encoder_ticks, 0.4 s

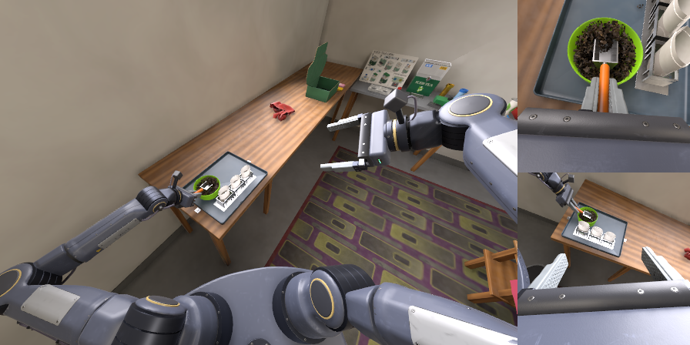R joints 1 -23 -13 106 27 70 84, 348 -229 434, 53 61 -59, 84 -42 33, 110. L joints 65 75 79 115 75 -48 15, 521 200 66, 53 -41 -74, -61 -79 0, 13. Torso joints 485. Base. Camera 48 12 718, 64 -13 -76, -17 -98 2
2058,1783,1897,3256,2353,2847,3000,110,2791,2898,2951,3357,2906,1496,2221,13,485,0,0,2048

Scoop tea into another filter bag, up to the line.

2058,1783,1895,3258,2353,2846,2998,110,2949,3011,2957,3425,2794,1661,2154,0,486,0,0,2048
